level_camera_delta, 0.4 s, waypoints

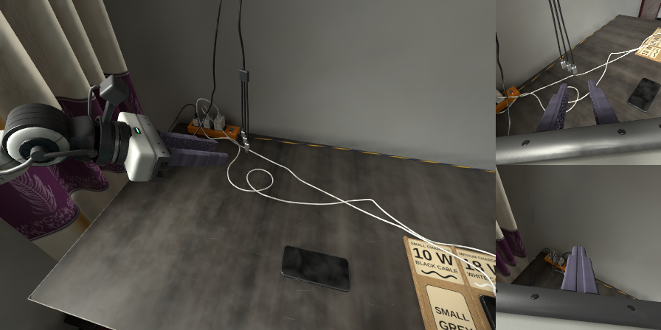R 9 -35 405, -10 50 86, 99 -1 12, 0. L -64 299 345, 74 50 45, 52 0 -85, 37. Base. Head 5 44. Camera 522, 0 69 72, 100 0 0

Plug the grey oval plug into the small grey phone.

R499500500500500500501 L525490505503474501482 B500500500 E500499
